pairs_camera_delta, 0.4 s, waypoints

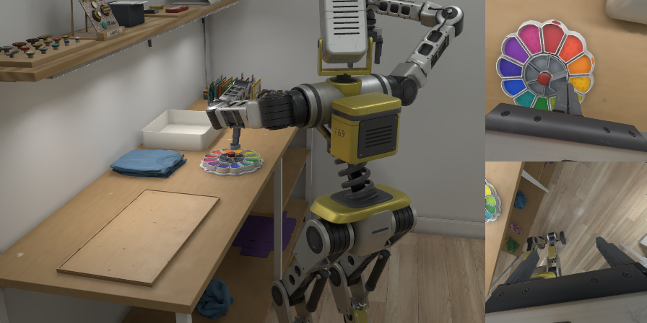R 434 -355 2098, 2 93 36, 88 -19 43, 110. L -26 -77 2227, -11 91 40, 33 -35 88, 1. Base. Camera 1588, -2 -93 -36

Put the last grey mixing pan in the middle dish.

L: position x=+1 y=+8 z=+3 rotation rx=+0.0 ry=+0.7 rz=+0.2 grip=-1 | base forward=+0 left=+0 turn_left=+0.0
